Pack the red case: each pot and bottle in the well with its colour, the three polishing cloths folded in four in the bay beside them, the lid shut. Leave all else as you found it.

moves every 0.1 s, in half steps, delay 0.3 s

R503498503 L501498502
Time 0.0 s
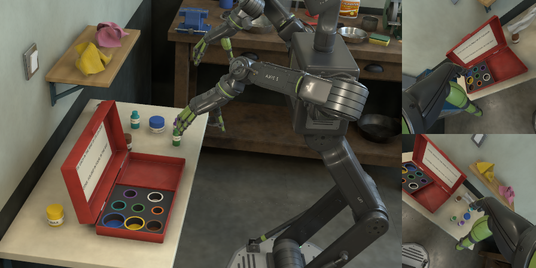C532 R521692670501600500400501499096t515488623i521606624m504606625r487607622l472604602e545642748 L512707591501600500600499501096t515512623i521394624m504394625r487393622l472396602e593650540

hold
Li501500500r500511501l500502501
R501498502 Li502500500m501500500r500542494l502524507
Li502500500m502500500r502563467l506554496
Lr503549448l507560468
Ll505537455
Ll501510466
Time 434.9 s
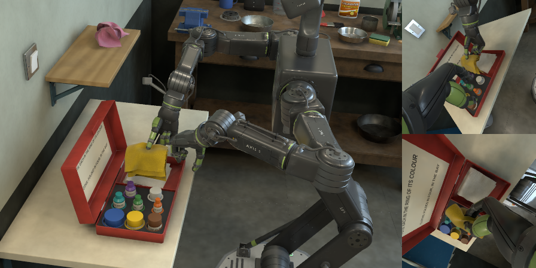C532 R473738611463547420502587550002t516542622i523558625m506558624r490543556l478542551e511689707 L503727577494600507571509430040t515480625i523426625m506426625r490460566l478460559e588687520

R500512508502500501500e501522498
R500514508e500526500
R502516509502500501500e501526498
R502514509502500501500
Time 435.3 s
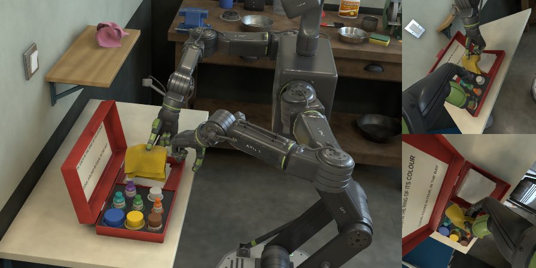C532 R473740612463548421502586551002t516542622i523558625m506558624r490543556l478542551e511689708 L503727577494600507571509430040t515480625i523426625m506426625r490460566l478460559e588687520

R502514507
R502516509
R502514507502500501500
R502514507
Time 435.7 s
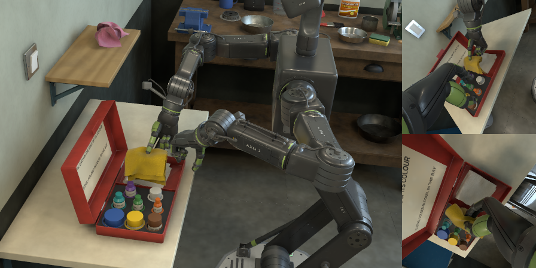C532 R473743613463549421502585552002t516542622i523558625m506558624r490543556l478542551e512694708 L503726577494600507571509430040t515480625i523426625m506426625r490460566l478460559e588686520

R502514507
R502516507
R502516507
R504514509
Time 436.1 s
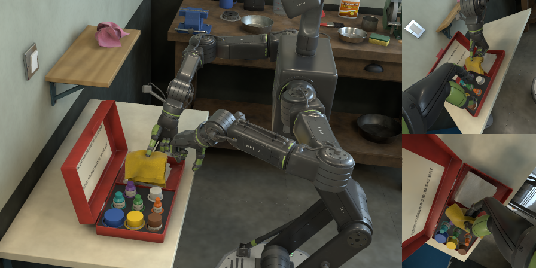C532 R473748614463550422502585553002t516542622i523558625m506558624r490543556l478542551e512696709 L503727577494600507571509430040t515480625i523426625m506426625r490460566l478460559e588686520

R503512511
R503512511502500501500
R505512512504500499500
R505512514504500499500
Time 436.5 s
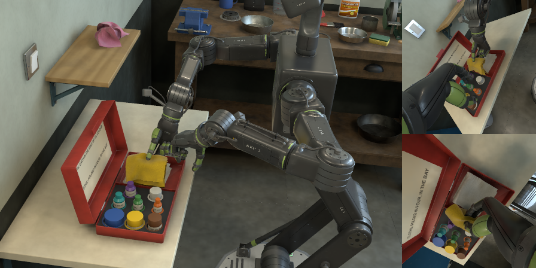C532 R473752615463550422502585553002t516542622i523558625m506558624r490543556l478542551e512698710 L503727577494600507571509430040t515480625i523426625m506426625r490460566l478460559e588686520

R504510516504500499500
R504510518506500500500
R505510518506500500500
R504510516506500500500
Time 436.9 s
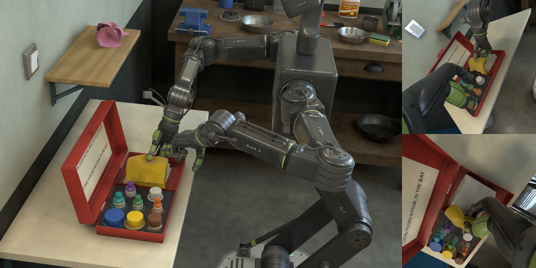C532 R473754617463551423503584555002t516542622i523558625m506558624r490543556l478542551e512699711 L503727577494600507571509430040t515480625i523426625m506426625r490460566l478460559e588686520

R504510516508500500500
R504510518510500501500
R505510518510500501500
R505510518508500500500
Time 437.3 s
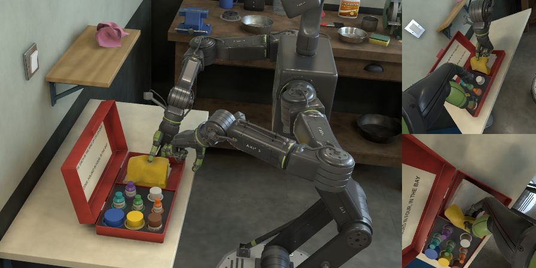C532 R473758621463555425503581559002t516542622i523558625m506558624r490543556l478542551e512699712 L503727577494600507571509430040t515480625i523426625m506426625r490460566l478460559e588686520

R504510518508500500500
R504510518511500499500
R504508516511500499500
R504508516510502501500
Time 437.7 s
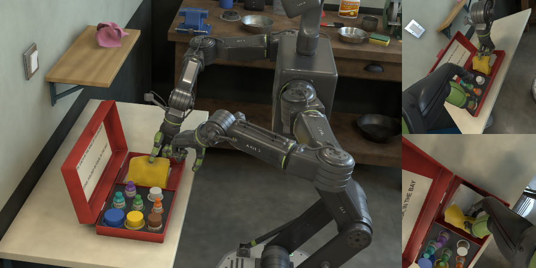C532 R474760625463560429503577564002t516542622i523558625m506558624r490543556l478542551e512699712 L503727577494600507571509430040t515480625i523426625m506426625r490460566l478460559e588686520

R504508516512502501500
R505508514513500499500
R505508514511500499500
R503508513511500499500
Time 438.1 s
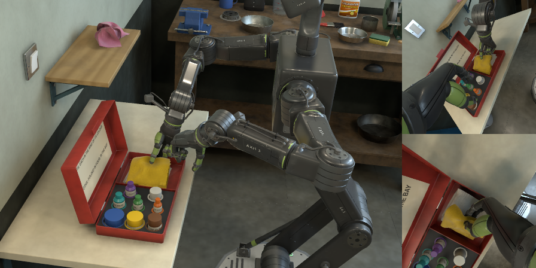C532 R474763628463565433503572569001t516542622i523558625m506558624r490543556l478542551e512698711 L503727577494600507571509430040t515480625i523426625m506426625r490460566l478460559e588686520

R503506513510500501500
R503506511508500500500
R504504509508500500500e501512490
R504504507506500500500e502518494
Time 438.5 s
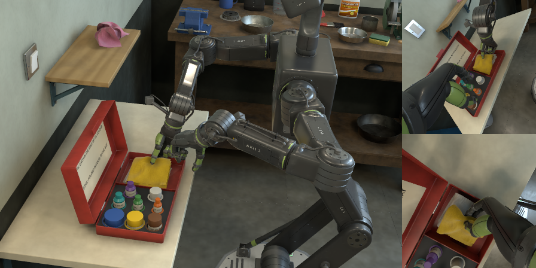C532 R475766631463571440504565576001t516542622i523558625m506558624r490543556l478542551e512698709 L503727577494600507571509430040t515480625i523426625m506426625r490460566l478460559e588686520

R503504505504500499500e502516494
R503500505e501512496
R503498503502500501500e502514499
R503500503502500501500e502512494
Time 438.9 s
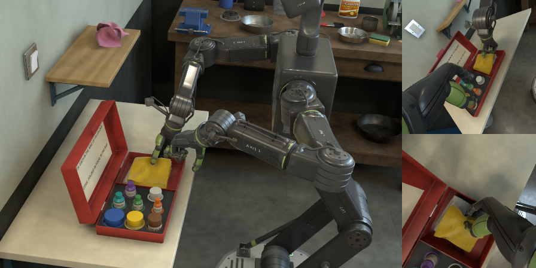C532 R475767633463575445503561580001t516542622i523558625m506558624r490543556l478542551e512700708 L503727577494600506571509430040t515480625i523426625m506426625r490460566l478460559e588686520

hold
hold
hold
hold
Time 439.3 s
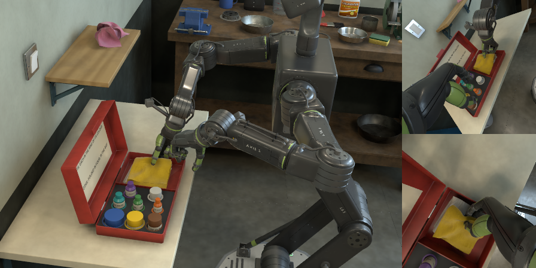C532 R475768633464576446504559581001t516542622i523558625m506558624r490543556l478542551e512702708 L503727577494600507571509430040t515480625i523426625m506426625r490460566l478460559e588686520

R503496503
R503496505
hold
hold
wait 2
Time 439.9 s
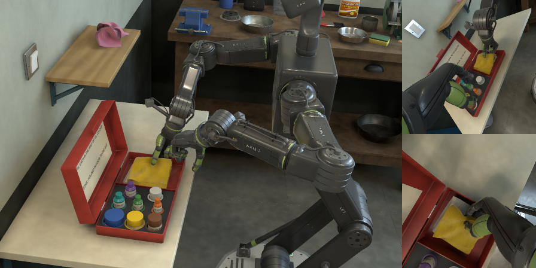C532 R475768634464576446504559581001t516542622i523558625m506558624r490543556l478542551e512702709 L503727577494600507571509430040t515480625i523426625m506426625r490460566l478460559e588686520

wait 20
R502498501t501510497e502514499
R502496499t500506498i500496498m500496498r499499502l500499501e503518497
R502496499502500501500t499496501i500501500m500501500r500499503l500499503e503518495
Rt499490502i500504501m500504501r500498508l501497506e502512492
R502498499502500501500t499486502i500507501m500508501r500499505l501498507e503514490
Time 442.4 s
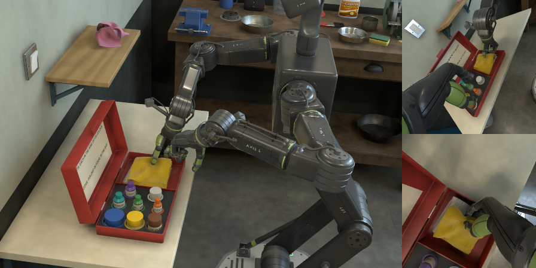C532 R475768633464576446504559581001t516542622i523558625m506558624r490543556l478542551e513703709 L503727577494600507571509430040t515480625i523426625m506426625r490460566l478460559e588686520

R503496497e503514490
R503496497502500501500i500505500m500505500r500500502l500500502e503512490
R501496498t500496500i500504500m500503500l500500501e501508488
R502496499502500499500t500497500i500503500m500503500r500500502
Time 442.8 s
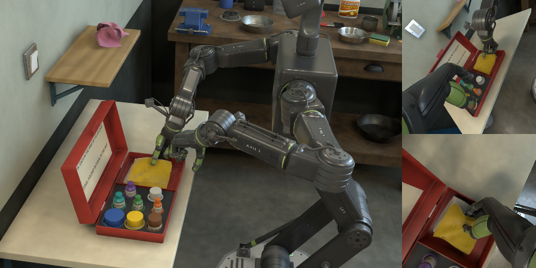C532 R475767633464577447503558582018t515531624i523563625m506564625r490541563l479539558e513706708 L503727577494600507571509430040t515480625i523426625m506426625r490460566l478460559e588686520

R502494501
R501494502502500501500t500498500i500501500r500499501
R502494509504500501500i500501500r500499501
R505494512504500501500i500501500m500501500
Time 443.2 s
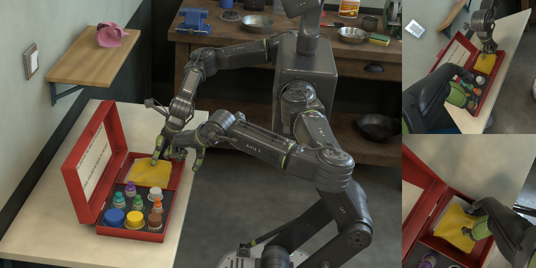C532 R475767632464578448504557582027t515526624i523568625m506568625r490541564l478539559e513708706 L503727577494600507571509430040t515480625i523426625m506426625r490460566l478460559e588686520

R504492516504500499500i500501500
R504492518506500500500t500499500i500501500
R504492518
R504492518504500501500t500499500i500501500m500501500
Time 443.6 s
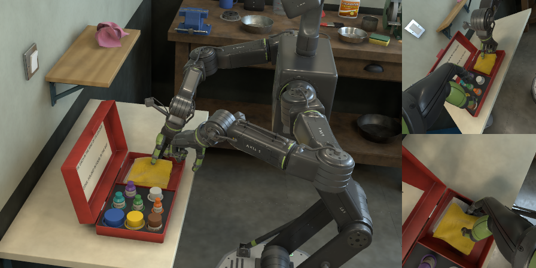C532 R475766633464579450503555584030t515524624i523569625m506569625r490540566l478539560e513707706 L503727577494600507571509430040t515480625i523426625m506426625r490460566l478460559e588686520

R503490519504500499500
R505488520504500499500t500499500
R504486522504502501500
R504484522504502501500t500499500i500501500m500501500
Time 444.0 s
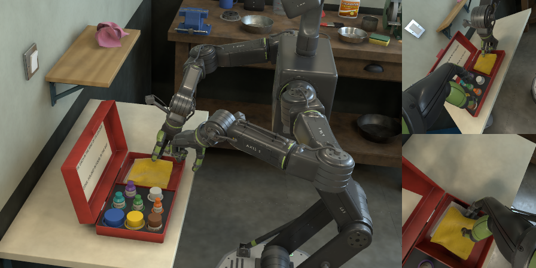C532 R476765637464581453503551586032t515523624i524570625m506571625r490540566l479539560e513706708 L503727577494600507571509430040t515480625i523426625m506426625r490460566l478460559e588686520

R504484522504500499500
R506482522t500498500i500502500m500501500
R506480524504498499500i500501500
R508476525504498499500i500501500m500502500
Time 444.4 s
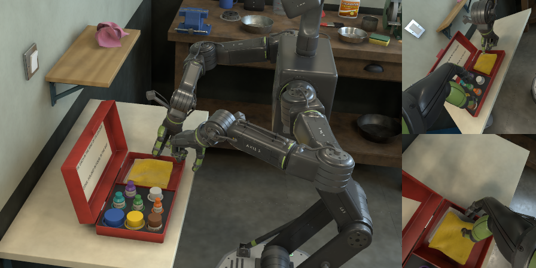C532 R476762642464582456504549587034t515523624i524571625m506571626r490540566l479539560e513704711 L503727577494600507571509430040t515480625i523426625m506426625r490460566l478460559e588686520

R510472525504496499500i500501500
R511470528505496497500t500498500i500502500m500502500
R511468528505496497500
R512468526505494497500
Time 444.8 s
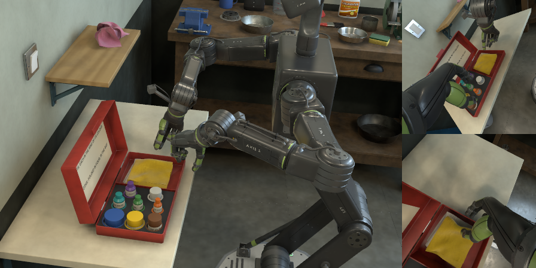C532 R477758647465584458503546589037t515521624i524573625m506573626r490540566l479539560e513701715 L503727577494600507571509430040t515480625i523426625m506426625r490460566l478460559e588686520

R510472523
R509476521504496499500
R506482516
R506488510502498499500
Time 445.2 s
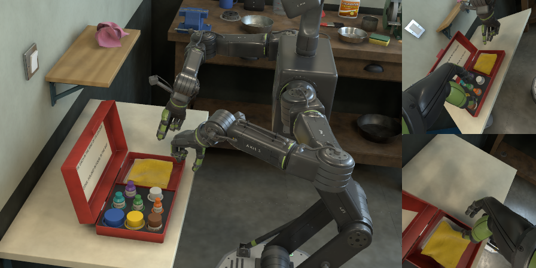C532 R479752652468586460500543590040t514519624i524574625m506574626r490540566l479539560e513697720 L503727577494600507571509430040t515480625i523426625m506426625r490460566l478460559e588686520

R505494505
hold
R501498502
hold
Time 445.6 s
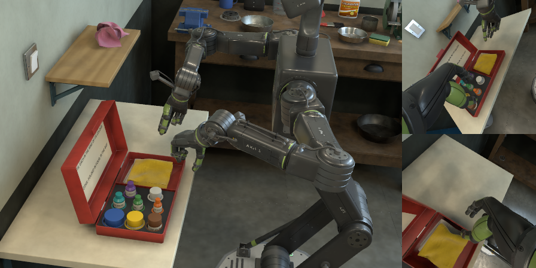C532 R481749655470587461499541591040t514519624i524574625m506574626r490540566l479539560e513695722 L503727577494600507571509430040t515480625i523426625m506426625r490460566l478460559e588686520

Rt501499500i500501500m500501500
R502494507502498501500
R502488515504496499500t500498500i500502500m500502500
R500482525506490500500t500498500e502476515
R499476533508486500500t500497500i500502500m500502500e505456520
R499468541513484499500
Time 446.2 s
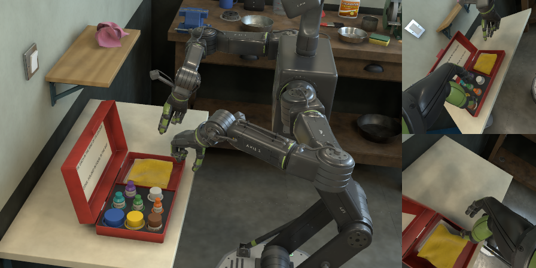C532 R480748656470587462498540592042t515519624i524575625m506575626r490540566l479539560e513694723 L503727577494600507571509430040t515480625i523426625m506426625r490460566l478460559e588686520

R500464548515482498500t500497500i500502500m500502500e509454527
R497464551515480498500t500498500i500502500e513454530
R497462549515480500500t500498500i500503500m500503500e514456531
R499462549515480500500e516450525
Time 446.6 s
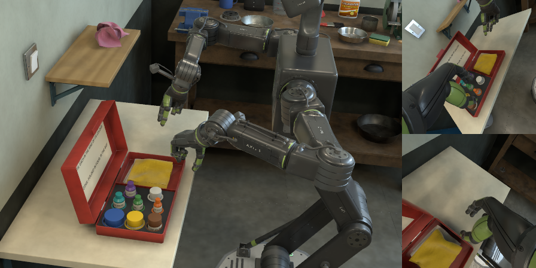C532 R480743663474590465489533594047t515516624i524577625m506578626r490540566l479539560e514687727 L503727577494600507571509430040t515480625i523426625m506426625r490460566l478460559e588686520

R499464551515480498500t500498500i500502500m500502500e518450526
R499464551515482498500e519460528
R499464549517482498500t500497500i500503500m500503500
R499462549516480500500i500502500
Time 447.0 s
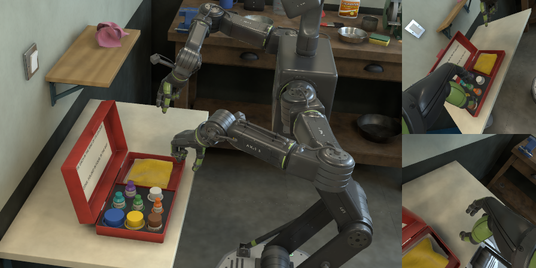C532 R479737673479593471476524594051t515514624i524580625m506580626r490540566l479539560e517677734 L503726577494600507571509430040t515480625i523426625m506426625r490460566l478460559e588687520

R497462551516480502500t500497500i500503500m500503500
R497460551516478502500
R497458551515478504500t500497500i500503500m500503500
R495454550517478507500
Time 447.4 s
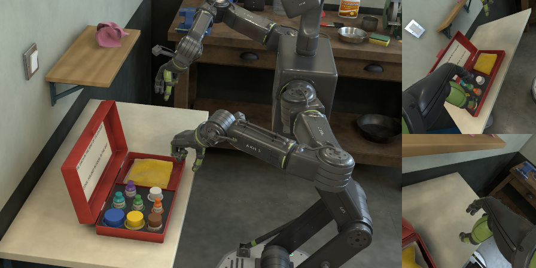C532 R479728685484597481461512591057t515511624i524583625m506583626r490540566l479539560e521669741 L503727577494600507571509430040t515480625i523426625m506426625r490460566l478460559e588686520

R493454548517478507500t500496500i500503500m500503500
R493452548517476507500
R495454550517476507500t500497500i500503500m500503500
R494454552516476509500
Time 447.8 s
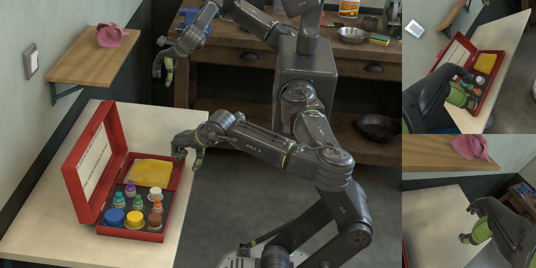C532 R477719696483598490446499584063t515508624i524586625m506586626r490540566l479539560e528664748 L503727577494600507571509430040t515480625i523426625m506426625r490460566l478460559e588686520

R495454550516476509500t501497500i500503500m500503500
R495452550518476509500
R493452550518476509500t500497500i500503500m500503500
R493456550516478509500
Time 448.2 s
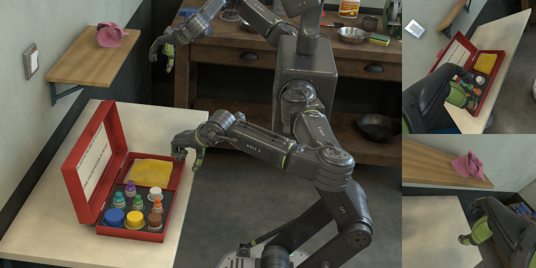C532 R475710706479598498432487572070t515505624i524589626m506589626r490540566l479539560e536661757 L503727577494600507571509430040t515480625i523426625m506426625r490460566l478460559e588686520

R495458548514478508500t500497500i500503500m500503500
R494460546512478508500
R491464541512480508500t500498500i500502500m500502500
R490470537510482509500
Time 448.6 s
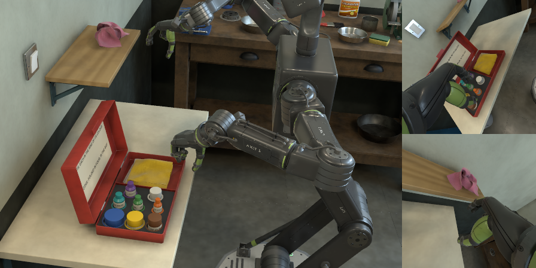C532 R473700717472596506422474557076t515502624i524592626m506592626r490540566l479539560e545660765 L503727577494600507571509430040t515480625i523426625m506426625r490460566l478460559e588686520

R489474532508482508500t500498500i500502500m500502500
R490476530508482508500
R488476530508482508500t500498500i500502500m500502500
R488476530506482508500
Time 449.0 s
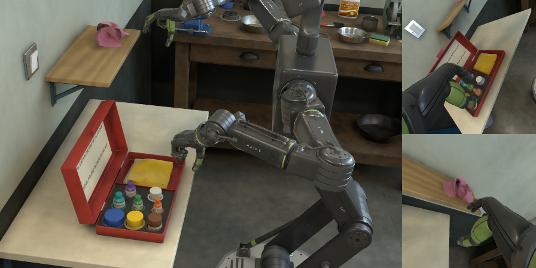C532 R470694724466594509417466544080t515499624i524594626m506595626r490540566l479539560e553662772 L503727577494600507571509430040t515480625i523426625m506426625r490460566l478460559e588686520

R488476530506482510500t500498500i500502500m500502500
R490476530506482510500
R490478530506482508500
R491480527506484508500
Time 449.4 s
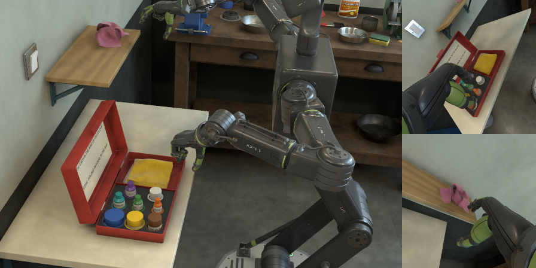C532 R467689730460591509414459530085t515497624i524597626m506597626r490540566l479539560e559665776 L503727577494600507571509430040t515480625i523426625m506426625r490460566l478460559e588686520

R492482523505488505500
R494486515503490505500
R497490512503494505500
hold
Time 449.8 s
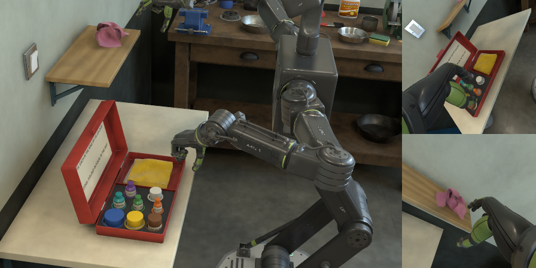C532 R464684736453588508414453517088t515495624i524598626m506598626r490540566l479539560e564668779 L503727577494600506571509430040t515480625i523426625m506426625r490460566l478460559e588686520

hold
hold
hold
hold
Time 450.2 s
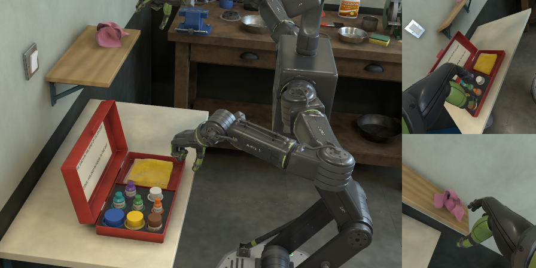C532 R463683739450587507414450511088t515495624i524598626m506598626r490540566l479539560e566669780 L503727577494600506571509430040t515480625i523426625m506426625r490460566l478460559e588686520

R501500498
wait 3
R501498496
R501500490
R499500479
R499502473e486484490
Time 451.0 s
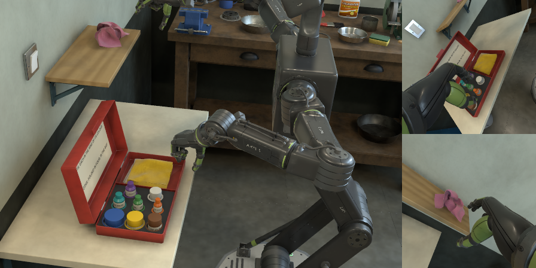C532 R462683739450587507414450512088t515495624i524598626m506598626r490540566l479539560e566669780 L503727577494600506571509430040t515480625i523426625m506426625r490460566l478460559e588686520

R497502466
R496502460
R497504458
R497504458
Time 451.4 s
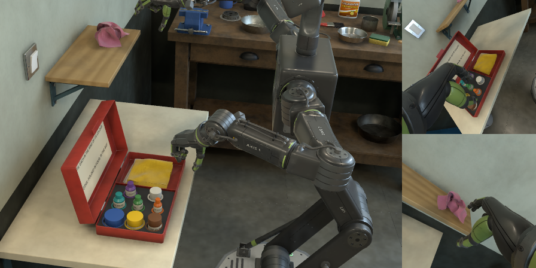C532 R462683735450587507414450512088t515495624i524598626m506598626r490540566l479539560e564668779 L503726577494600506571509430040t515480625i523426625m506426625r490460566l478460559e588686520

R497504458
R495504457
R494504459
R493506463
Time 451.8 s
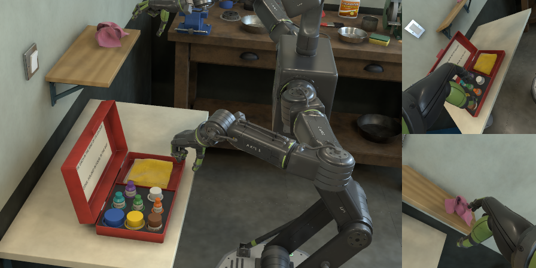C532 R461685726451587507414450512088t515495624i524598626m506598626r490540566l479539560e558665776 L503727577494600506571509430040t515480625i523426625m506426625r490460566l478460559e588686520

R490510468
R485514473
R481518478
R480520482
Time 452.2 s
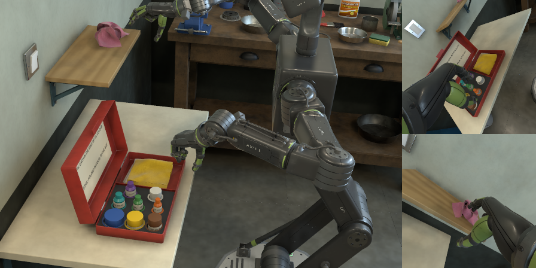C532 R459686717451587507414450512088t515495624i524598626m506598626r490540566l479539560e552663771 L503727577494600506571509430040t515480625i523426625m506426625r490460566l478460559e588686520

R479520484e478498482
R479520484
R479520484
R480520488
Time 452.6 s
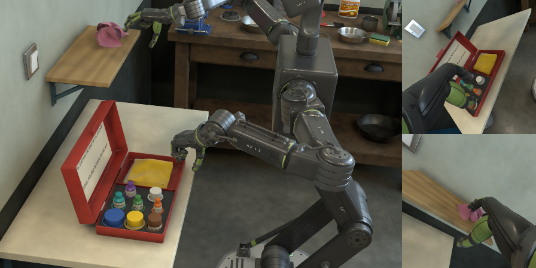C532 R456690712451587507414450512088t515495624i524598626m506598626r490540566l479539560e546663767 L503727577494600506571509430040t515480625i523426625m506426625r490460566l478460559e588686520

R481520493
R484518498
R486518505
R487518509
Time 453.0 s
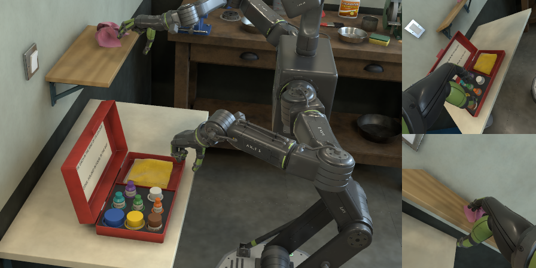C532 R450695708451587507414450512088t515495624i524598626m506598626r490540566l479539560e541663764 L503727577494600506571509430040t515480625i523426625m506426625r490460566l478460559e588686520

R489518509
R489516509500498500500
R491512512
R494510515
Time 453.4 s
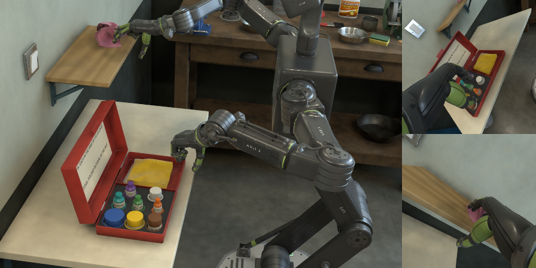C532 R446699708451587507414450512088t515495624i524598626m506598626r490540566l479539560e539665763 L503727577494600507571509430040t515480625i523426625m506426625r490460566l478460559e588686520

R500506516
R501502519
R503500519
R501500519
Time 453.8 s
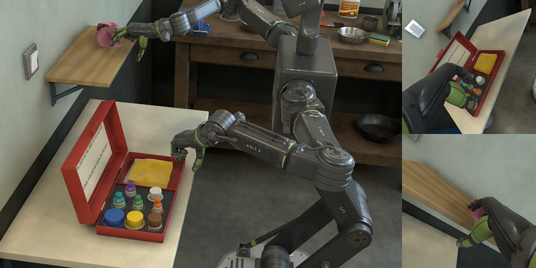C532 R443703710451587507414450511088t515495624i524598626m506598626r490540566l479539560e539667763 L503727577494600507571509430040t515480625i523426625m506426625r490460566l478460559e588686520

R502500517
R502500515
R504500509
R502498507
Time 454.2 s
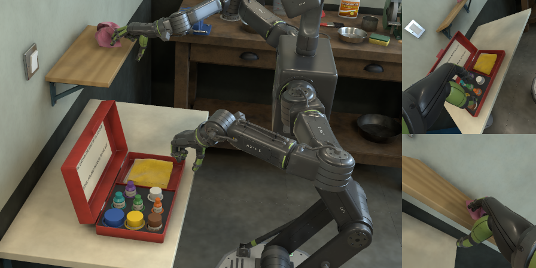C532 R443703713451587507414450511088t515495624i524598626m506598626r490540566l479539560e540669765 L503727577494600507571509430040t515480625i523426625m506426625r490460566l478460559e588686520

hold
hold
R504498501
hold
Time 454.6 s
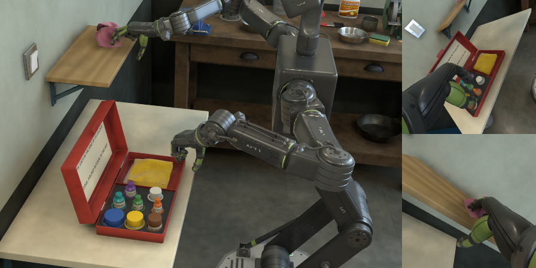C532 R443704715451587507414450511088t515495624i524598626m506598626r490540566l479539560e541669766 L503727577494600506571509430040t515480625i523426625m506426625r490460566l478460559e588686520

hold
R501498502
R501500502
R501502502
R501504502
R501504504
R501506504
